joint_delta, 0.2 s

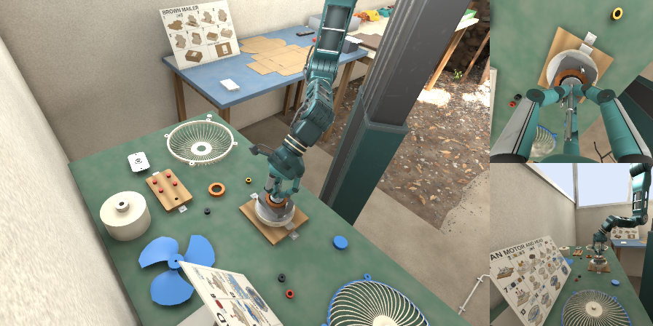R joints -88 -13 110 -29 -65 -135, 144 280 890, 3 3 -100, -68 -73 -4, 4, tips 0 -11 152, 9 5 152, -8 5 152. Torso joints 828. Base. Camera 167 792 1479, 11 -71 -69, -98 -20 5

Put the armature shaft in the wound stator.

R500500491498509505498t500517490i486486489m515485488 B500500500
